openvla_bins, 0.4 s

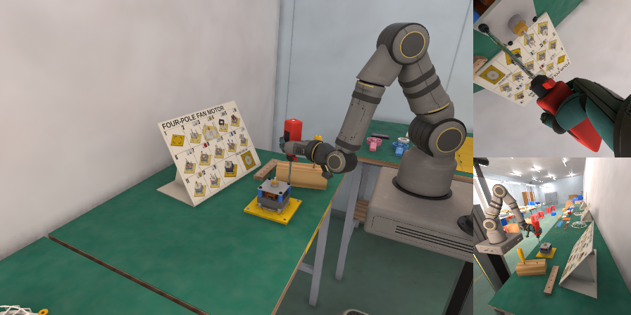R 167 -56 1010, -3 -41 91, -100 0 -4, 9, tips 13 23 101, 19 48 103, 4 41 104. Base. Camera 577, 1 -92 -40

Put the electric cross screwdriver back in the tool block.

127 128 128 127 116 122 0 128 128 128 128 128 128 128 128 128 128 128 128
